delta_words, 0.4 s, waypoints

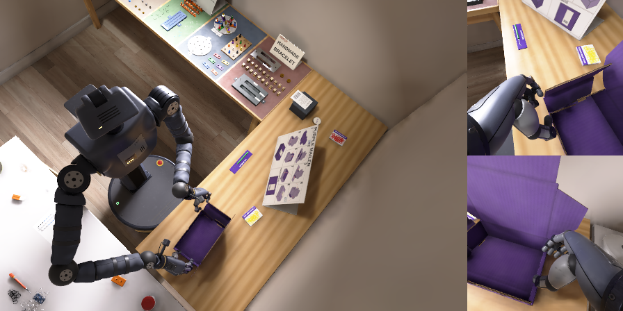R -66 1592 79, 30 88 38, 79 -1 -61, 53, tips 15 13 124, 21 80 126, 4 81 125, -13 81 121, -28 83 109. L 14 1591 320, 18 83 -52, -59 -33 -74, 27, tips 16 -17 107, 16 -75 109, 6 -44 74, -10 -40 66, -21 -39 59. Base. Camera 1683, 10 93 35, 99 -10 0

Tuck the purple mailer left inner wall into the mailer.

R left 1 down 13 away 2 tipleft 1 open 5t495499500i501499500m499509503r500501500l500501500 L right 5 down 8 away 77 tipaway 3 cw 10 tipright 7 close 1t500501500i500500499m500500501r500500500l500501500 B500500500
